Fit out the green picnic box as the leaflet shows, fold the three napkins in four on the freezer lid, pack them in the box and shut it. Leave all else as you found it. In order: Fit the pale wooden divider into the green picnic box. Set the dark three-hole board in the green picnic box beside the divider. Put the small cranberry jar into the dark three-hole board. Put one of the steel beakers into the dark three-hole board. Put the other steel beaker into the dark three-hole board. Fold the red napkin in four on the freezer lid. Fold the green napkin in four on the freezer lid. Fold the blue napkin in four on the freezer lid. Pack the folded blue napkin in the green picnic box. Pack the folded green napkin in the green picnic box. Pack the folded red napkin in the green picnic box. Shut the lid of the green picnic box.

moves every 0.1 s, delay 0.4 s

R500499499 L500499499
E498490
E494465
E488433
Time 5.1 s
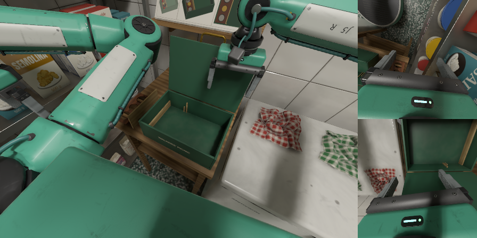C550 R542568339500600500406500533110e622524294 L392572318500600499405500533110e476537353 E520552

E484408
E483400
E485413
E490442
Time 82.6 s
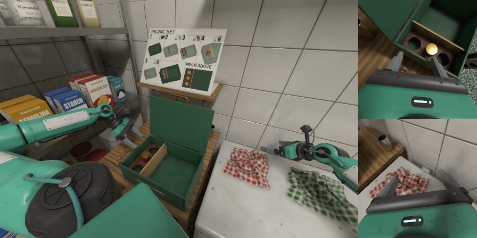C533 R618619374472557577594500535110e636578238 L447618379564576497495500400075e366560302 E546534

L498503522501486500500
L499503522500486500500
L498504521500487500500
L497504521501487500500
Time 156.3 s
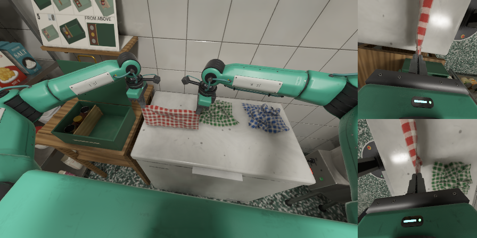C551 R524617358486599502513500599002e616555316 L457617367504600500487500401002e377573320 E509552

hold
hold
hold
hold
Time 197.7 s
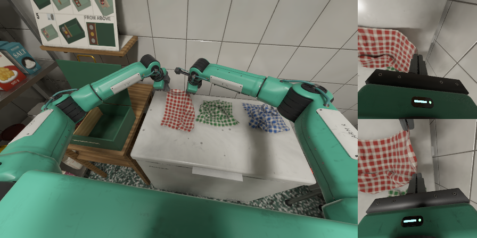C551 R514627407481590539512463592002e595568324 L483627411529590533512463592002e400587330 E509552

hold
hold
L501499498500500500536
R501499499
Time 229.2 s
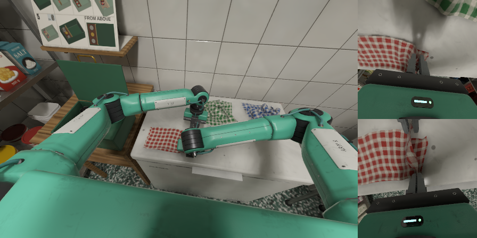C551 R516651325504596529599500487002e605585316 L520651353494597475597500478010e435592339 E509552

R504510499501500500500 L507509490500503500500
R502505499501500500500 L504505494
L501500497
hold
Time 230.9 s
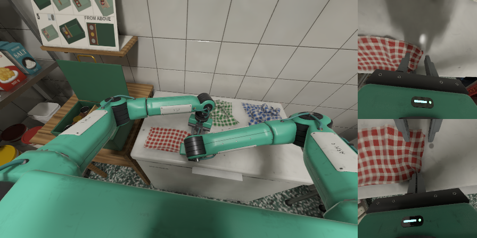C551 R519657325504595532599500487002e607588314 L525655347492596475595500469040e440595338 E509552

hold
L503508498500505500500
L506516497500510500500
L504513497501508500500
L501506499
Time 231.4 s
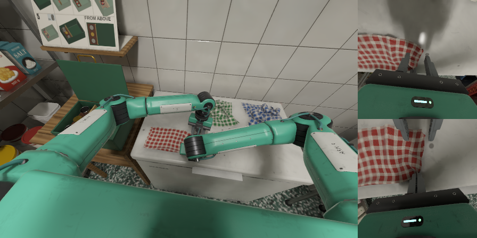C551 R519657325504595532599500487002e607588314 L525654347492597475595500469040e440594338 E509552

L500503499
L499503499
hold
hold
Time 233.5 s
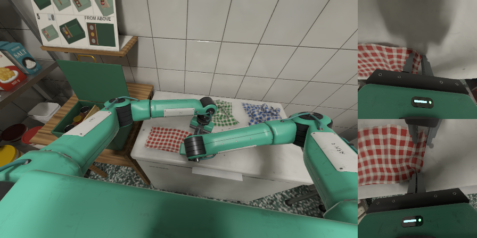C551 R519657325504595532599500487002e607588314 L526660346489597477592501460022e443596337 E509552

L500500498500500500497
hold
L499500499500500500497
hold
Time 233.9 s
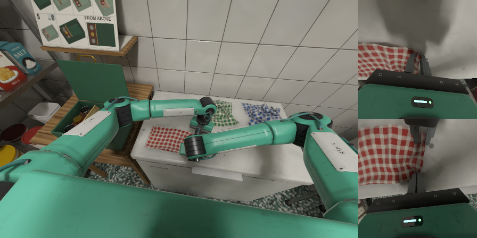C551 R519657325504595532599500487002e607588314 L526660346490597477592500460016e443596337 E509552

hold
hold
L499499499500500500497
hold
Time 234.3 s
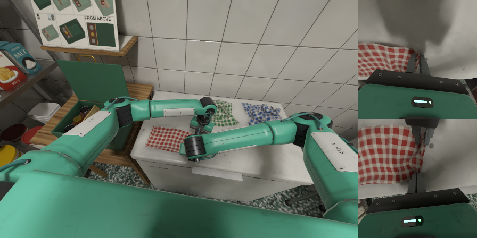C551 R519657325504595532599500487002e607588314 L526660346489597477592500460011e443596337 E509552

hold
hold
L500499499500500500497
hold
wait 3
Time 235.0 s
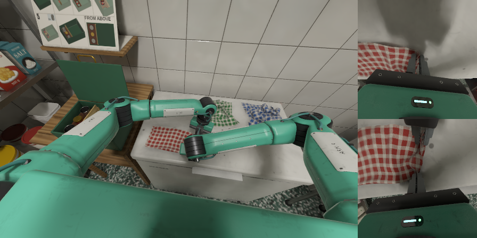C551 R519657325504595532599500487002e607588314 L526660346489597477592500460010e443596337 E509552

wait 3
L500497499500500500529
L500496499
L499495499
L499495499
L499494500
L499495499
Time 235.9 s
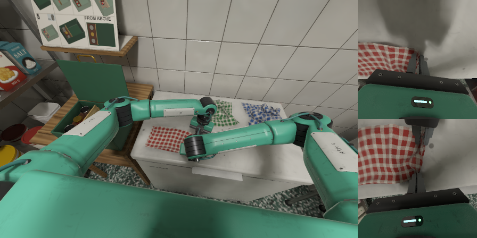C551 R519657325504595532599500487002e607588314 L526660346489597477592500460016e443596337 E509552

R500500497501500500500 L499496496499498500500
R500500494 L498496494498496500500
R500500493501500500500 L497496493498496501500
R499500494501500499500 L497497493498496501500
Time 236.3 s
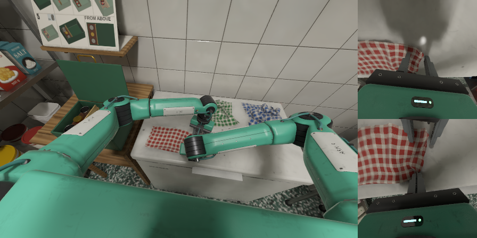C551 R519657325504595532599500487002e607588314 L526658346489597477592500460038e443595338 E509552

L498498495
R500500498 L499499498
R500500499
hold
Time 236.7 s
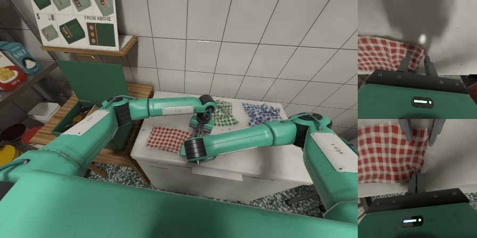C551 R519657323504594533599501487002e607589314 L526656345490596474593500463038e442595338 E509552

L500499499
R500500499502501500500 L501500497499503500500
R499500498504500500500 L503500495498507501500
R499500498505500499500 L504500495498509501500
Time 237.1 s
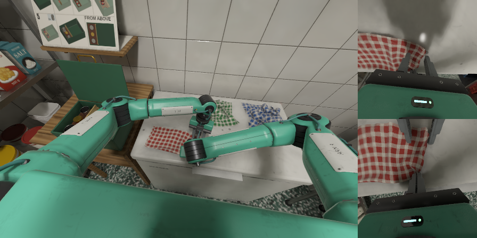C551 R519658322504594534599500487002e606589314 L525656343490596473594500466038e441595338 E509552

R500500498504500499500 L504500495499509501500
R500500498502500500500 L502504495499505501500
R500499498501500500500 L500506496
L499506498
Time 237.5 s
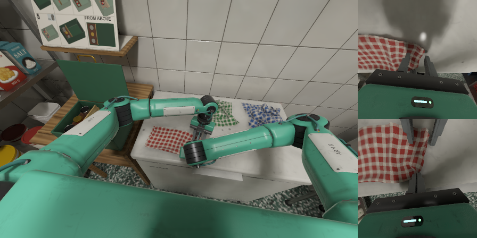C551 R519658322504593536599500487002e606589314 L526656342488595471592500461038e443595338 E509552

L500504499
R499500500 L500503499
L500503499
hold
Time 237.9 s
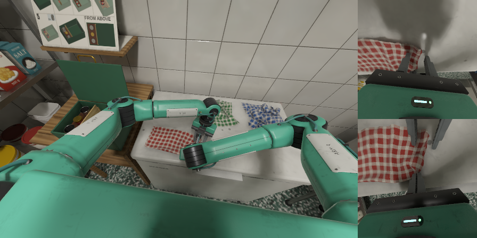C551 R519657322505591540599501487002e605590314 L527658341485594471589500454038e446596337 E509552

hold
R500500499
hold
L499500499500501500497
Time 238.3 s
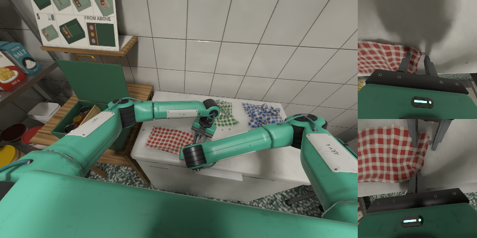C551 R519658322505591540599500487002e605590314 L527660341485594471589500454038e446597337 E509552

hold
L500500499500500499497
hold
L499500499500500500497
hold
L500500499500500500497
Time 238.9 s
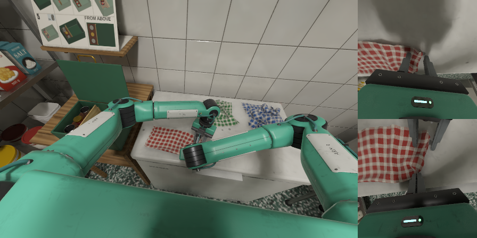C551 R519658322505591540599500487002e605590314 L527660341485594471588500453032e447596337 E509552

hold
L500500499500500500497
hold
L500500499500500500497
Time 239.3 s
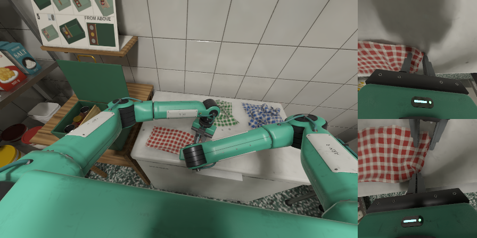C551 R519658322505591540599500487002e605590314 L527660341485594471588500453029e446596337 E509552

hold
L499500499500500499497
hold
L499500499500500500497
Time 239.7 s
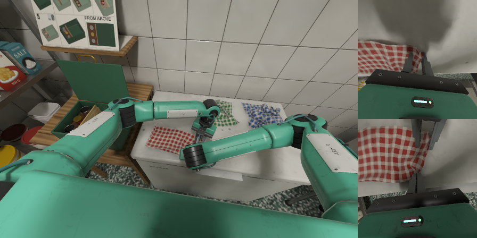C551 R519658322505591540599500487002e605590314 L527660341485594471588500453020e447596337 E509552

hold
L500500499500500500497
hold
L500500499500500500497
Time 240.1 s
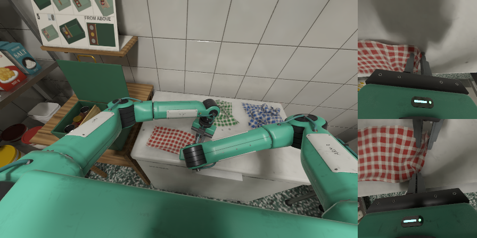C551 R519658322505591540599500487002e605590314 L527660341485595471588500453015e446597337 E509552

hold
L499500499501500500497
hold
hold
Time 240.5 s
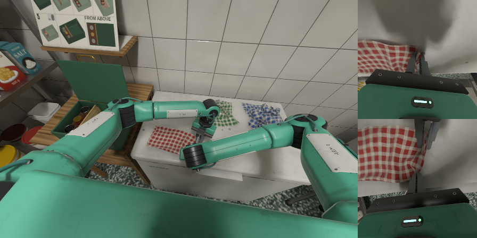C551 R519658322505591540599500487002e605590314 L527660341485594471588500453008e446596337 E509552

hold
hold
L499500499500500500496
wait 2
L500499499500500500505
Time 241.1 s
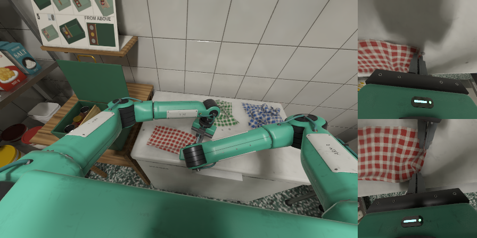C551 R519658322505591540599500487002e605590314 L527660341485595472588500453002e446596337 E509552

hold
hold
L499499499
hold
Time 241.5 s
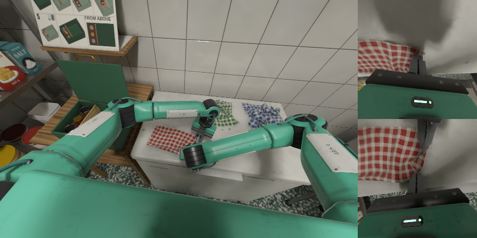C551 R519658322505591540599500487002e605590314 L527660341485595472588500453002e446596337 E509552

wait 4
L500496499
R499499499 L499491500500499500500
R500494500499500500500 L495488504500493500500
R500490500498500500500 L491487507500488500500
R499488500498500500500 L489486509500485499500
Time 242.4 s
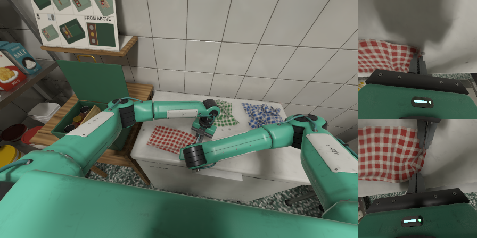C551 R519658322505591540599500487002e605590314 L527660341485595471588500453002e446596337 E509552

R499487500498500500500e501490503 L489486509501485499500
R499486501498500500500e502490503 L489486509501485500500
R499488500498500500500e502491503 L490487508501486500500
R500493499 L494492505500491500500
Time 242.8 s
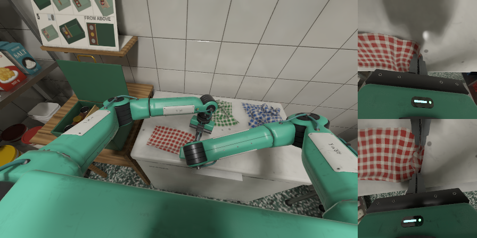C551 R519655322505592538599500487002e606589314 L525655343489595470594500465002e443595338 E509552

hold
hold
hold
R494490500499502500500 L496489501501502500500
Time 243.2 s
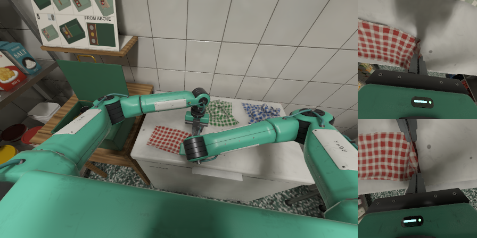C551 R519650323505593536599500487002e606585315 L520649347496595470599500486002e435594338 E509552

R489480502499504500500 L492480503501504500500
R486477503500504500500 L490476504500505500500
R486477503500504500500 L490476504500504500500
R488477504500504500500 L491476504500504500500
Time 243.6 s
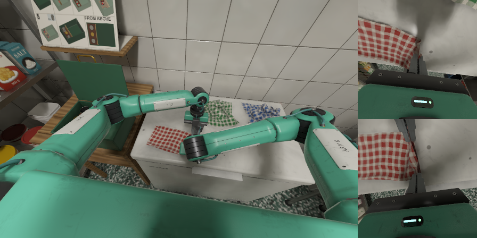C551 R518649323505593536599500487002e606584316 L520649347496595469599500487002e434593338 E509552

R488477504500504500500 L491477503500505500500e495482506
R488478503500504500500 L491477503500505500500e494476507
R488479503500504500500 L491478503500504501500e496478506
R493487501 L495486502e498489503
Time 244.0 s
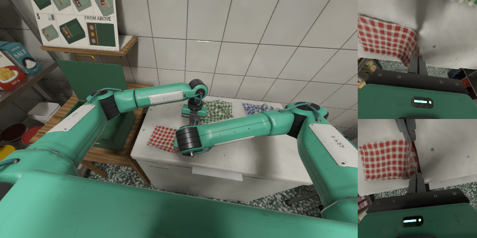C551 R513639325507593535598500481002e601582319 L516639349494595470598500481002e431589340 E509552

R498495499 L499495500500501500500
L500498500
hold
L500499499
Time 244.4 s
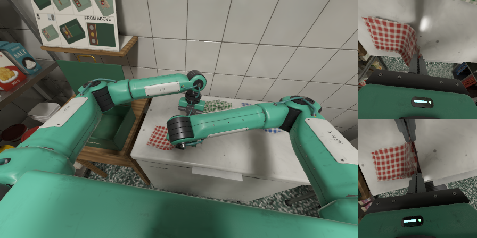C551 R508631326509593535597500475002e594578322 L513631350492595470597500475002e428580342 E509552

hold
hold
R500500499
R498500499 L499499500
R489501501499500500500 L491500501500500499500
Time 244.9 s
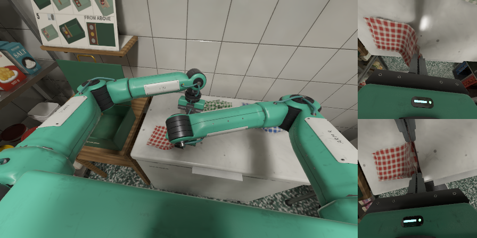C551 R508629327509593535597500475002e594577323 L512629350492595470597500475002e428579342 E509552

R479502503498500499500 L482501503500500498500
R473502504 L477502504499500498500
R473501504499500499500e474499506 L476502504499500498500
R474501504498500499500 L478501504499500498500
R475502504 L480502504500500497500
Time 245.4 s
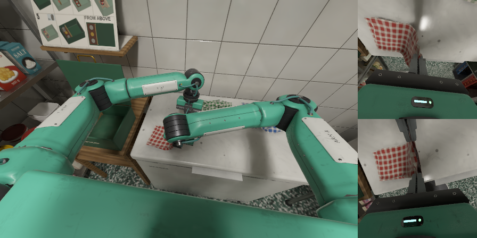C551 R504630327509594534597499475002e591578323 L509629351493595470597499474002e426579342 E509552

R479505503499500499500 L482505504499500496500
R483509503499500498500 L483508504499500496500
R484510503499500498500 L484510504499500496500
R485510503499500498500 L485510504499500495500
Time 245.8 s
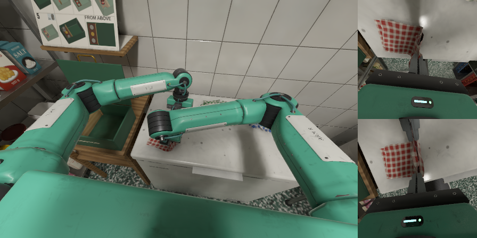C551 R493631330511594531597496475002e580578326 L500631353496595469597495474002e416580340 E509552

R485510502499500498500 L486509503498500495500
R484510502500500497500 L486509503498500495500
R484510503500500497500 L485509504499500495500
R485510503499500498500 L485510504499500495500
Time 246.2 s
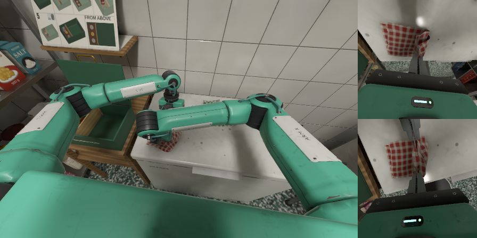C551 R485635332514594530597493475002e570579326 L491635355502594467596489474002e407582336 E509552

R487512502499500498500 L487511504499500495500
R488513501499500497500 L489513503499500495500
R488514502499500497500 L489513503499500495500
R488514502499500497500 L490513503499500495500
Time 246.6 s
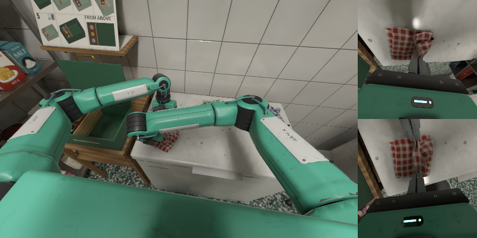C551 R478639334519594529596488475002e560581326 L484639357510593465595481475002e400584332 E509552

R489514501499500497500 L489513503499499495500
R489514501500500497500 L489513503499499495500
R488514501500500498500 L489513503498500495500
R489512501499500498500 L491512503499500496500
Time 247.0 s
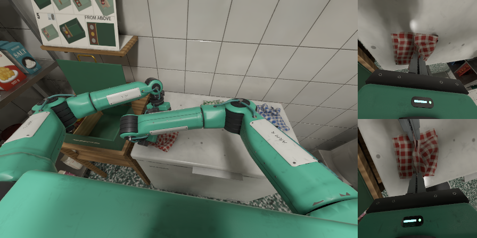C551 R473645335523593527595484475002e552583324 L479645358516592464593474475002e394587327 E509552

R494507500 L495507502500500497500
L499501500500500499500
R501500498
hold
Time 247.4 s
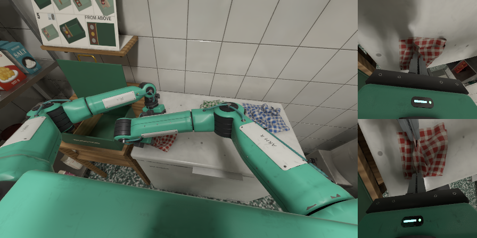C551 R467651336527592527595479475002e544585322 L474651359523589462591466476002e390590324 E509552

R501500498 L502499500
R500503498499500499500 L502502500499500497500
R501506498499500498500 L502505499499500495500
R501504498 L501503500500500496500
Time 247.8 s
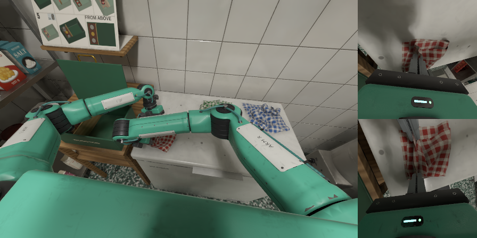C551 R466653337528592526594478475002e541586321 L472654360525589461590464476002e389591322 E509552

R501501498
hold
hold
R500499498500500500534 L501499499500499500534
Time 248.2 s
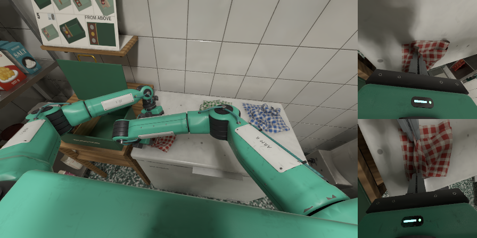C551 R466655337530592526594476475002e540587320 L472655360529587460588460476002e389592321 E509552

hold
L501498499500500500500
R502499499
R502498499 L501497499
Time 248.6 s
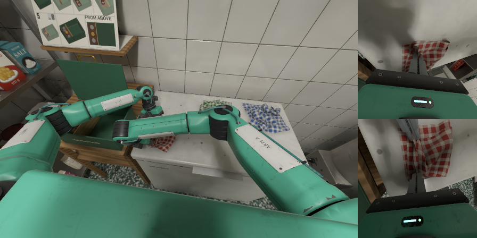C551 R466655337530592526594476475006e540587320 L472655360530587461588459476002e388592321 E509552

R499491500 L499491499500500501500
R497483500500500501500 L497483499500500502500
R496479500 L496480500501500502500
R497481500501500501500 L497481500501500502500
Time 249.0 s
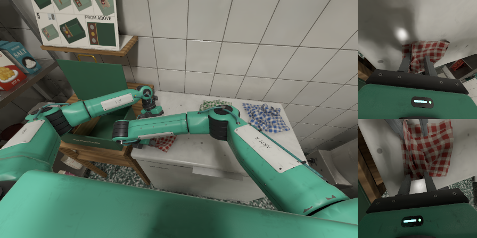C551 R466655337530592526594476475036e540587320 L472655360530587461588459477036e388592321 E509552

R498488499 L499488499
L500495499500500501500
hold
hold
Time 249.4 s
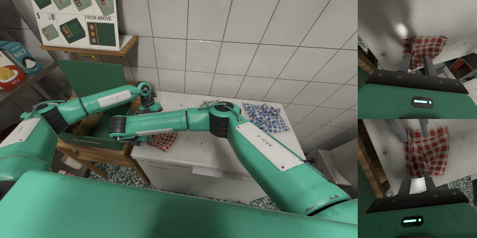C551 R464648337529592526594477475036e540584321 L471649361528588461589461477036e387590322 E509552

hold
hold
R502499499 L502499499
hold
R502499499
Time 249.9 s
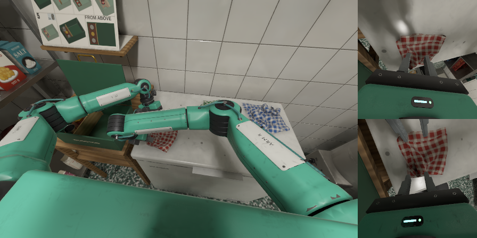C551 R464647337529592526594477475036e540583321 L471647361527588461590462477036e387588322 E509552

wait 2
R518493497500497503500 L505495503503503503500
R535488496499494506500 L509490507506507507500
R543487496499494507500 L512488509507508509500
R543487495499494506500 L511489509507507508500
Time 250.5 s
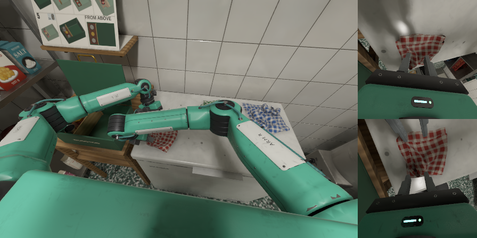C551 R464647337529592526594477475036e540583321 L471647361527588461590462477036e387588322 E509552

R540487495499493505500 L509489509507507508500
R539487495499493506500 L508489509507508508500
R540487495500494506500 L509489510507508508500
R541487495500494506500 L510489510507507508500
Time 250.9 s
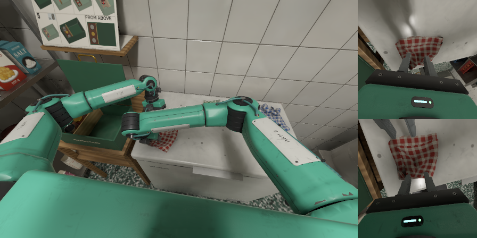C551 R476643336521594527597484482036e557581325 L474644364516592465590472467036e392586327 E509552

R541487495499493505500 L511488510507507508500
R540488496499493505500 L511489509507508507500
R538493501499491503500 L512493506505509503500
R538499506500488501500 L515497503504510499500
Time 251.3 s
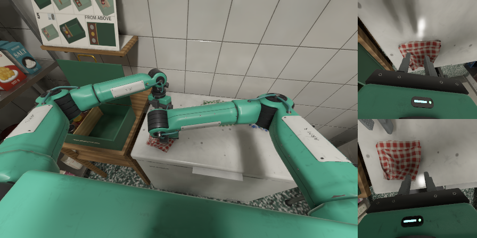C551 R494637334509596528599493492036e581578325 L477639368501597474588487454036e400581333 E509552

R537502509500486500500 L515499502503511497500
R537502509500486500500 L516500502503511496500
R537501509500487500500e537488478 L515500502503511496500
R537501508500486500500 L515499502503511496500
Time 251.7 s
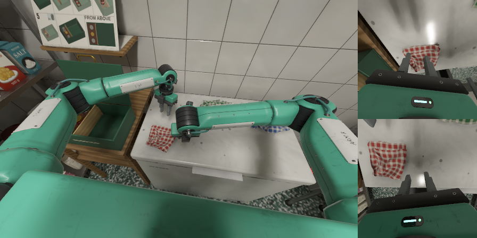C551 R511633334499596528600500505036e603575320 L482635373490598484582499443036e407577337 E509552

R537501509500486500500 L516499502503511497500
R538502509500486500500 L516499502503511497500
R538501509500486500500 L515499502503511496500
R537501508500487499500 L515499502503511496500
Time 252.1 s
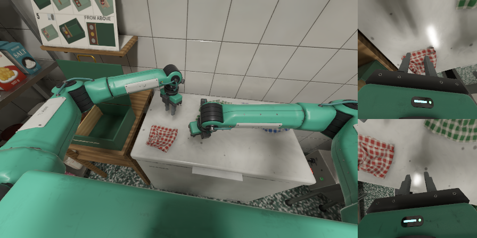C551 R525634338493596527597500523036e622571310 L488635374492599489573499432036e411577339 E509552

R536501508500487499500 L515499502503511496500
R535501509500486500500e520491477 L515499502503511496500
R528502510500486500500e514491484 L515501501502511496500
R520503512500486500500 L515503499501511496500
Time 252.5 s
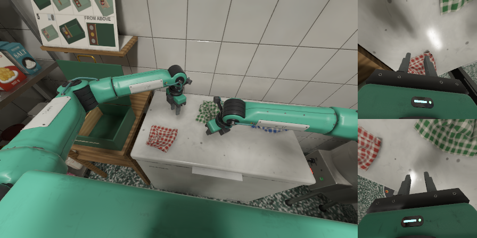C551 R544635343487596524589501546036e637567298 L496636376496600496558499419036e414577340 E509552

R516503513500485500500 L515505499501511495500
R515503512500485500500 L514505499501511495500
R516503511500486500500 L514505499501511495500
R516503511501486500500 L515504499501511495500
